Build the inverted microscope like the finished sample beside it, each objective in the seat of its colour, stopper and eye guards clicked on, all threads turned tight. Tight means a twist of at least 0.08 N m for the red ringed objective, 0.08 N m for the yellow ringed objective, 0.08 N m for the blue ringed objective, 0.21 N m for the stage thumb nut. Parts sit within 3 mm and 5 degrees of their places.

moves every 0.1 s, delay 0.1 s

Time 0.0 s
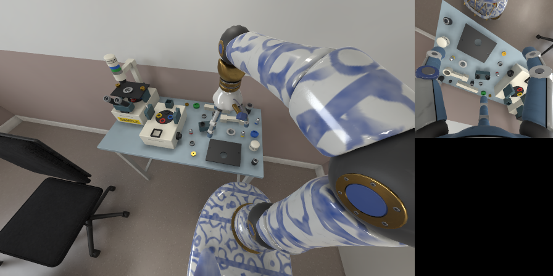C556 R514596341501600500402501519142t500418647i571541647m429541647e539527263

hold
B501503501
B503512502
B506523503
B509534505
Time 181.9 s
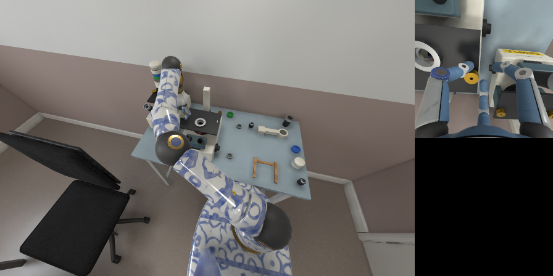C555 R467631382500600500423500563037t500472647i523513647m477513646e475582303

R520499516t500501500
R505501522
R491502519
R477501498t500499500
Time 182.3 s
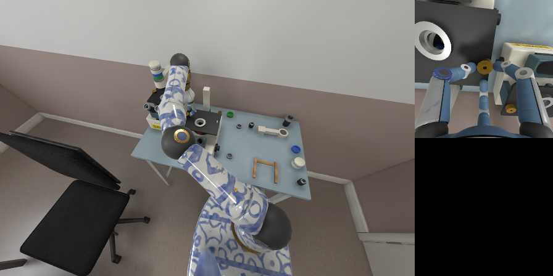C556 R472631388500600499423501564036t500475646i523513647m477513646e478582307

R471500477
R486499472
R510499484t500513497
R525499503t500505499
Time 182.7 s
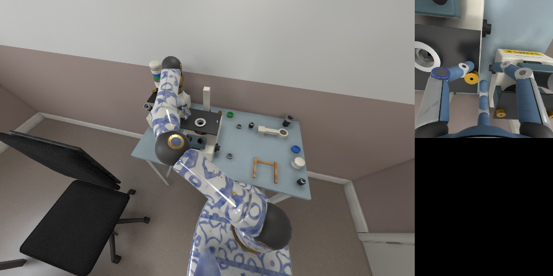C555 R467631382500600500422500563038t500472647i523513647m477513646e475581303

R521499516t500501500
R506501522
R491502519t500499500
R477501499
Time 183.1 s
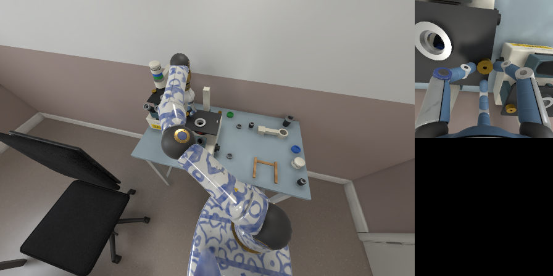C556 R471631389500600499423501563036t500475646i523513647m477513646e479582309

R471500478
R486499472t500505499e481499472
R510499483t500513497e489496480
R525499503t500506499e502496499
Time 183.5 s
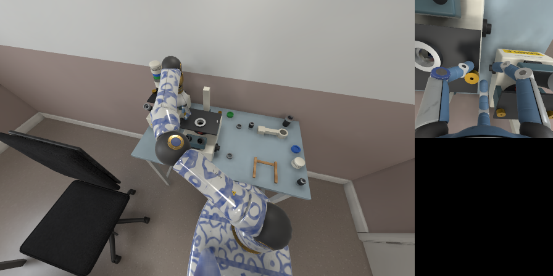C555 R467630382500600500422500563038t500472647i523513647m477513646e475582303

R521499516t500501500e510500515
R505501522m501499500
R491502519
R477501499t500499500
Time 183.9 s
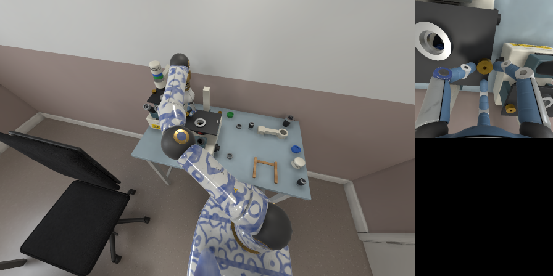C556 R472631388500600499423501563036t500475646i523513647m477513646e477582307

R471500478
R486499472
R510499483t500513497
R525499503
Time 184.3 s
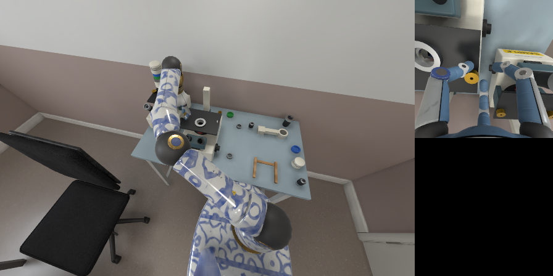C556 R468631382500600500423500563036t500474646i523513647m478513646e474581301

R521499516t500501500
R506501522m500499500
R491501519
R477501499t500499500
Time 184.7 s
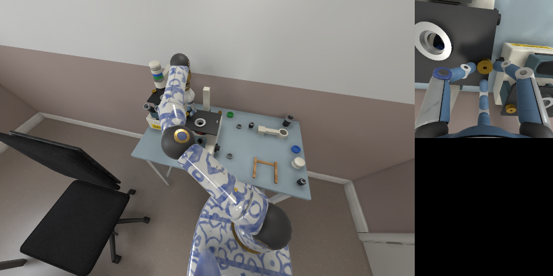C556 R472631388500600499423501564036t500475646i523513647m478513646e478581307

R471501477
R486500472
R510499484t500513497
R525498503t500505499
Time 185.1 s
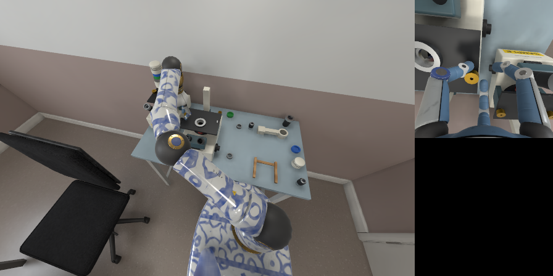C555 R467631382500600500422500563037t500472647i523513647m478513646e475581303

R521499515t500501500
R506501522
R491502519
R477502499t500499500
